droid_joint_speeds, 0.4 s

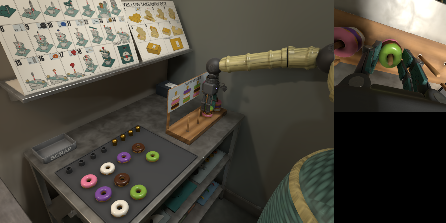R joints 125 40 46 88 -62 -73 11, 829 -310 94, 0 0 -100, -38 93 1, 49. Torso joints 455. Base. Camera 30 417 647, 75 -44 -49, -48 -87 4

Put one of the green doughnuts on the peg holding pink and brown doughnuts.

[0.00, 0.00, 0.00, 0.01, 0.00, 0.00, 0.00, 0.34, 0.000, 0.000, 0.000, 0.000]
